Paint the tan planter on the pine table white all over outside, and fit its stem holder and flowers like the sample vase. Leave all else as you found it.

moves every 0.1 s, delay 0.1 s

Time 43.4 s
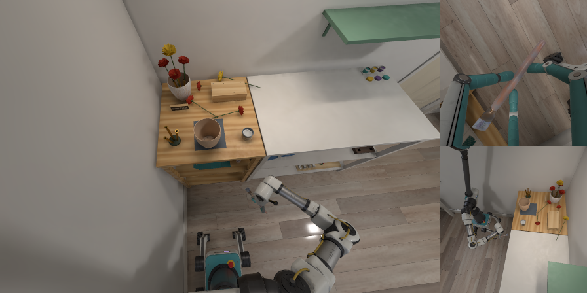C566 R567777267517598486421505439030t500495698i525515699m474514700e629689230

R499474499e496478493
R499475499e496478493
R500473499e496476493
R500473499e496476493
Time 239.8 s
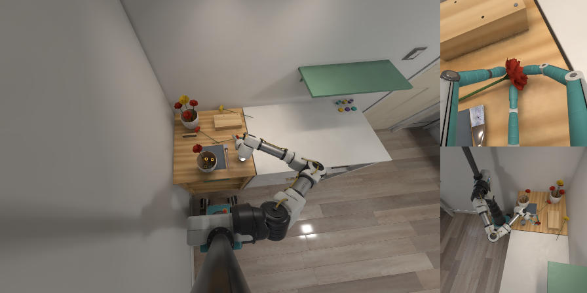C565 R530755383493574567570551451030t500480699i520511699m482510699e617690300

Rm503501499
Ri494496498
hold
Ri494495498
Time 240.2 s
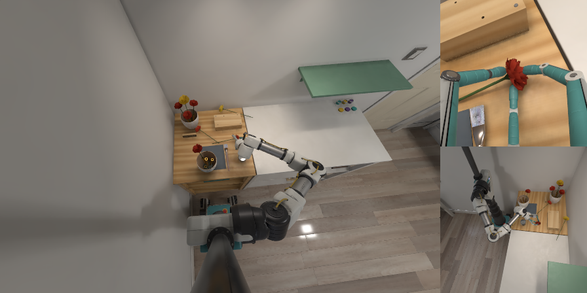C565 R530755383493574567570551451030t500480699i520511699m482510699e617690300

hold
hold
hold
hold
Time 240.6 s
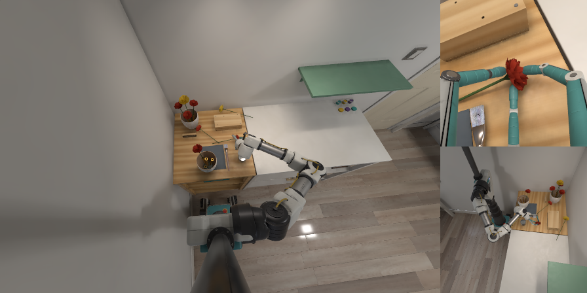C565 R530755383493574567570551451030t500480699i520511699m482510699e617690300

hold
hold
hold
hold
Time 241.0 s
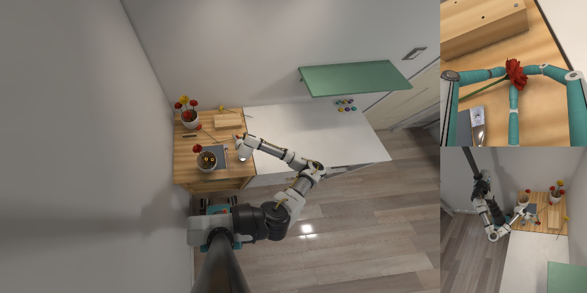C565 R530755383493574567570551451030t500480699i520511699m482510699e617690300

hold
hold
hold
hold
